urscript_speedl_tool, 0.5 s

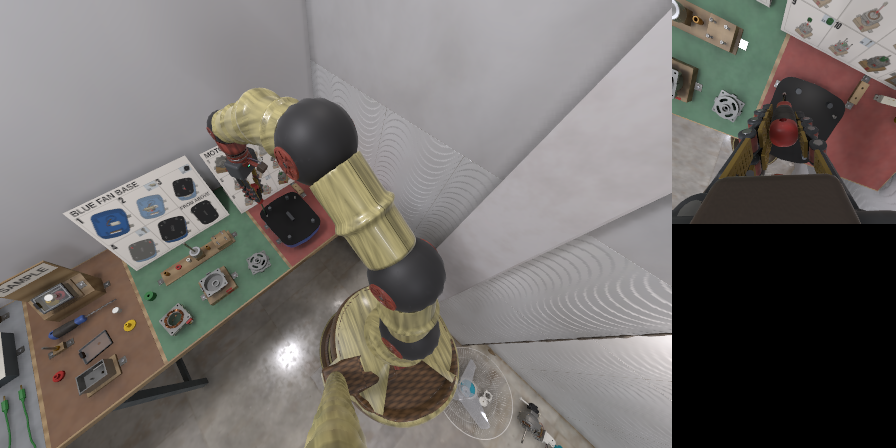R -290 659 510, -1 100 0, 38 0 93, 30. Camera 1704, 0 87 50, 100 0 0

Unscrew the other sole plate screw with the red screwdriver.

speedl(in_tool([0.002, 0.006, -0.001, 0.00, -0.01, -2.25]), a=5)
rq_move(253)
